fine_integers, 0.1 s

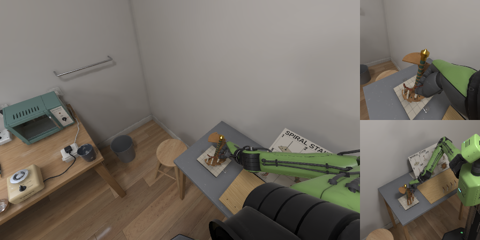R 356 -401 158, 25 27 -93, 72 -70 -1, 0, tips 16 40 125, 17 55 126, 6 45 65, -10 42 57. Base. Head -29 46. Camera 121 -39 809, 61 -33 -72, -48 -88 0
35633,-40108,15849,-27132,-11389,-5110,0,1568,3973,12489,1692,5545,12571,642,4467,6487,-997,4206,5711,0,0,0,-4986,8006

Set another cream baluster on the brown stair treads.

35636,-40138,14631,-27141,-11399,-5134,0,1708,4806,12244,1805,4653,12263,641,4473,6484,-995,4209,5703,3,0,-4,-4982,8008
